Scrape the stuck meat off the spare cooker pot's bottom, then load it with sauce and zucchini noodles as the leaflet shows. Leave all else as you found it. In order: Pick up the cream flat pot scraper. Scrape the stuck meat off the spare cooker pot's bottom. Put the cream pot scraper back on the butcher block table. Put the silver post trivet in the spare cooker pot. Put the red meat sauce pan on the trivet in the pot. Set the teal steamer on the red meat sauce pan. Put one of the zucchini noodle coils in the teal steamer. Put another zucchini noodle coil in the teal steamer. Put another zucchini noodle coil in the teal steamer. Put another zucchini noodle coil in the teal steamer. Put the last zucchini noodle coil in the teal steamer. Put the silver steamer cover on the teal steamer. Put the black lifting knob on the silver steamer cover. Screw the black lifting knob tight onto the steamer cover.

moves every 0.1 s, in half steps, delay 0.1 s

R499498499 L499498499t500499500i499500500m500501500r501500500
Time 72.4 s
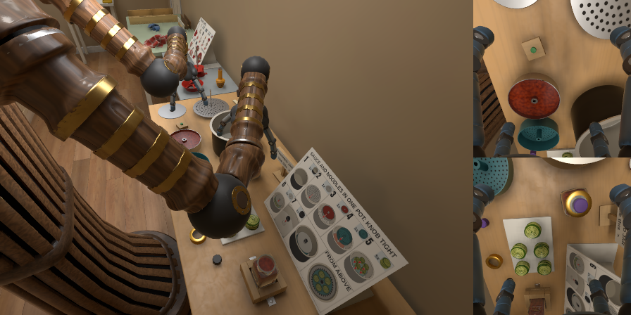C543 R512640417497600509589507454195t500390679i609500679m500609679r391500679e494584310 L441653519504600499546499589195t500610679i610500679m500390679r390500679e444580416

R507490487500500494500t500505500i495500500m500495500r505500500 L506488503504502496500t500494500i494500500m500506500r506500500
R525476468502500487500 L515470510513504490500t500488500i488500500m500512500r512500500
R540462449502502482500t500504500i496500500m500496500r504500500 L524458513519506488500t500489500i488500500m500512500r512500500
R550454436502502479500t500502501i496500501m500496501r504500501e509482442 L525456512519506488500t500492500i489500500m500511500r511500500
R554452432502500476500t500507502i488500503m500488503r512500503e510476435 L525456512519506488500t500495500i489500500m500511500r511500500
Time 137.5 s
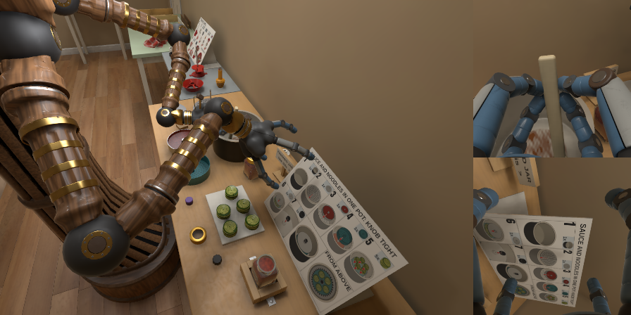C543 R543636398576564508556441442187t500396679i603500679m500603679r397500679e437608303 L506647467599506511512438422021t500522676i520493674m504481674r483508673e431593550

L592498510t503479486
L593498511t503479486
L593498511t503479486r516477490
L545498509t503479486
L462498504t503479486
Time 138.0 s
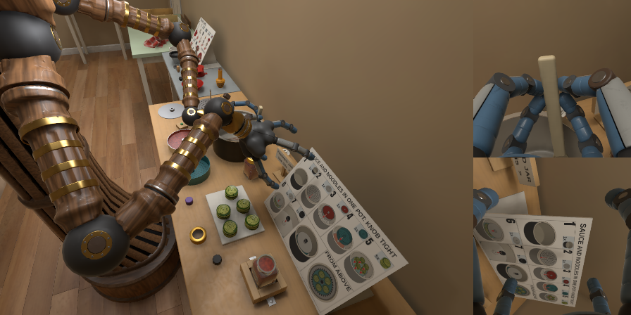C543 R543637397576564508556441442187t500396679i603500679m500603679r397500679e437608303 L528646469599506510512438422021t500521676i520493674m504481674r483507673e434590548

L402500498t503480486
L383502495t503481487m480521486
L383504495t503481488m480522484r518477488e463542519
L386504495t503481488e431574528
L386502495t503481488e405594532
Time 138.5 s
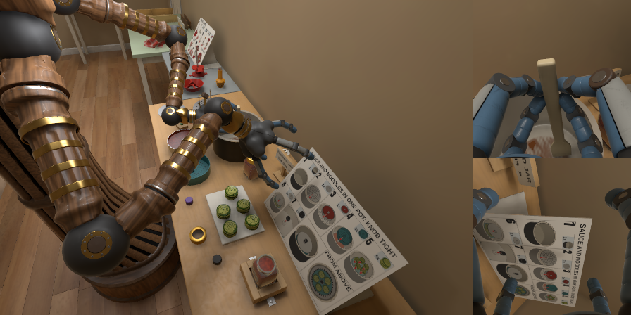C543 R543636397576564508556441442187t500396679i603500679m500603679r397500679e437608303 L503646467599505509510438422021t500521675i519492673m504480675r482507674e428594553

L383500495t503481488e405588524
L409500496t503481488e430562514
L456500499t503481488e465530504
Lt503481488
Lt503481488
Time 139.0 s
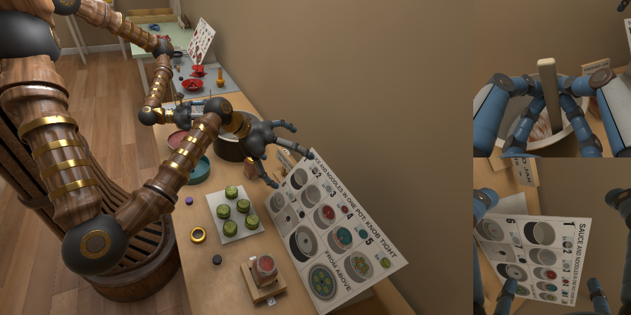C543 R543636397576564508556441442187t500396679i603500679m500603679r397500679e437608303 L482646466599505510511438422021t500521675i519492673m504480675r482507674e409612559

L497502500t503481488
L522502505t503481488
L569502512t503481488
L605502516t503481488
L618502516t503481487m480521485
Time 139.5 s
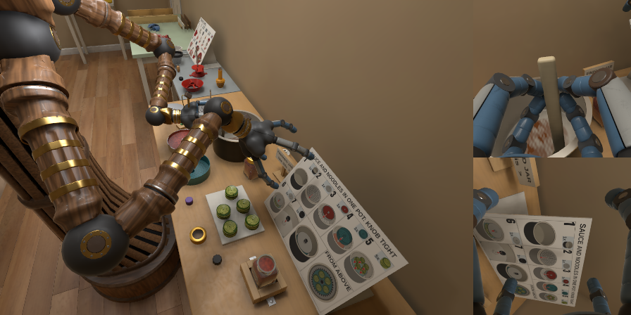C543 R543636397576564508556441442187t500396679i603500679m500603679r397500679e437608303 L492646468599505510511439422021t500521675i519492674m504480674r482507674e410610558

L616500515t503480487
L615498516t503480487m480521486r517477489
L613500518t503480487
L613500518t503480487
L559498514t503480487
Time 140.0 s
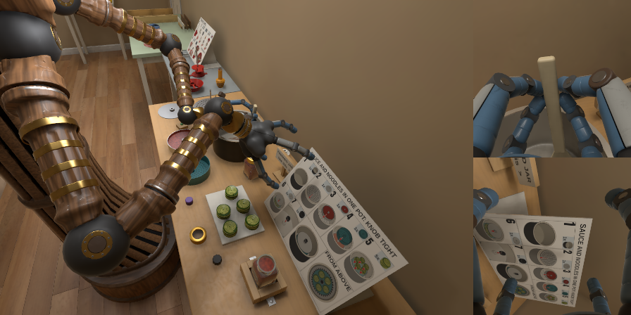C543 R543636397576564508556441442187t500396679i603500679m500603679r397500679e437608303 L525647472599505510512438422021t500521675i519492674m504480674r482507673e419604555

L459500507t503480487
L388500502t503480487
L365502501t503481487
L367502499t503481488m481522484
L369502499t503481488
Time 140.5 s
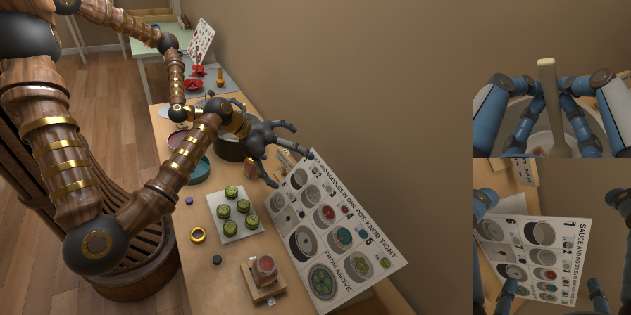C543 R543636398576564508556441442187t500396679i603500679m500603679r397500679e437608303 L508646472599505509510438422022t500521675i519492673m503480675r482507674e415604559

L369502499t503481488
L368502498t503481488
L426502503t503481488
L534500513t503481488e500498503
L609502520t503481488r518477487
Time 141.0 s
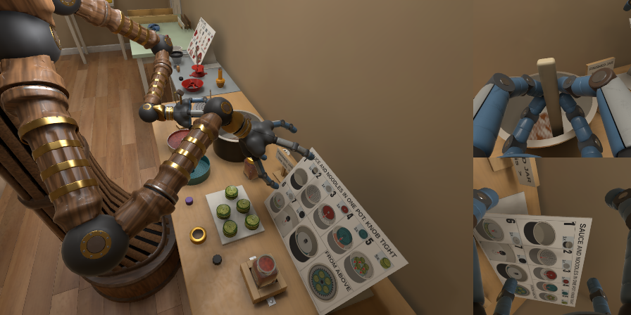C543 R543636397576564508556441442187t500396679i603500679m500603679r397500679e437608303 L482646472599505509510438422021t500521675i519492673m503480675r482507674e407609564

L631502522t503481488m481522485r518477488
L631500522t503480487r517477489
L628500520t503480487m480521486
L628498520t503479486
L629500521t503479486
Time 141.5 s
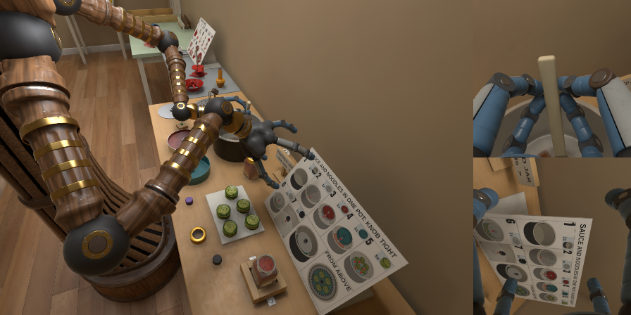C543 R543636397576564508556441442187t500396679i603500679m500603679r397500679e437609303 L518647478599506510512439422021t500522676i520493674m504480674r482507673e415603561

L571498519t503480487
L467498508t503480487
L391500502t503480487
L368502500t503480488
L368504500t503481488
